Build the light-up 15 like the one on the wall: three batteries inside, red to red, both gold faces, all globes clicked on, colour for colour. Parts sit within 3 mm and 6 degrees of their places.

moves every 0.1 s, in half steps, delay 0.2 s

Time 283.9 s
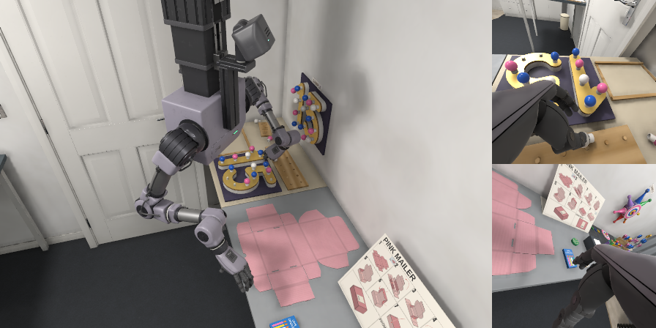C539 R487782429495599490589500455096t515488623i526605624m505606625r484606622l460602603e402747489 L536798636509576564591468526039t515480624i523425625m505426625r489460566l473462560e507709652

L510524503486536512500
L509524505487530510500
L509524509491520507500
L505520507497510505500
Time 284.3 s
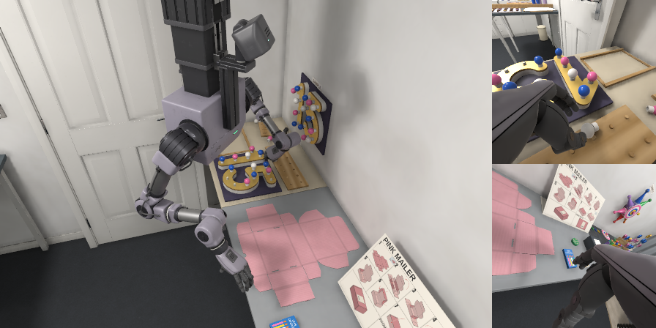C539 R487782429495599490589500455096t515488623i526605624m505606625r484606622l460602603e402747489 L538803636516584552598478505039t515480624i523425625m505426625r489460566l473462560e501716649

L500510502498504500500
L500502500
hold
hold
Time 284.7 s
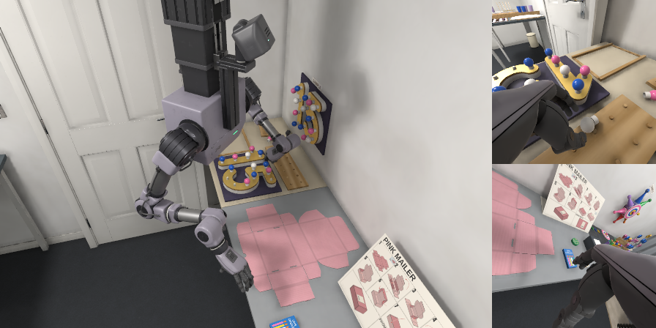C539 R487782429495599490589500455096t515488623i526605624m505606625r484606622l460602603e402747489 L539806637517586548598481499039t515480624i523425625m505426625r489460566l473462560e500719647

hold
hold
hold
L505510507505500509500
L508522513508500517500
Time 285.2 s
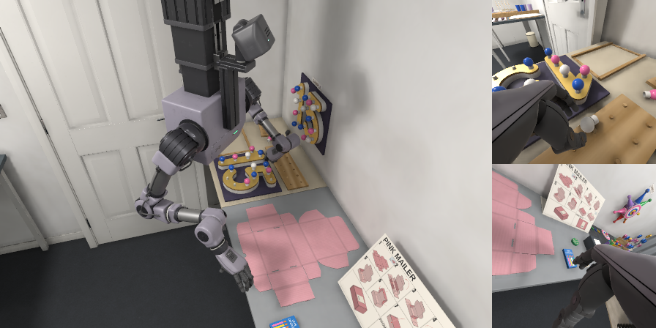C539 R487782429495599490589500455096t515488623i526605624m505606625r484606622l460602603e402747489 L539806637518586548598481499039t515480624i523425625m505426625r489460566l473462560e500719647

L506532517506500515500
L501532524t500499500i500501500m500501500
L500526526t500496500i500504500m500505500
L501518518
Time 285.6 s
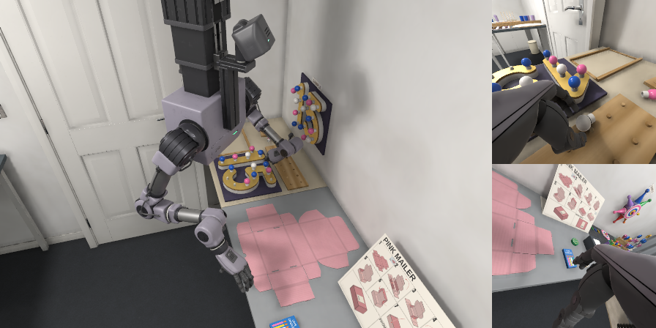C539 R487782429495599490589500455096t515488623i526605624m505606625r484606622l460602603e402747489 L540812641510585551599490498039t515480624i523426625m505426625r489460566l473462560e499728640

L501510508i500504500m500505500
Lt500497500i500504500m500505500
Li500504500
Lt500497500i500504500m500505500
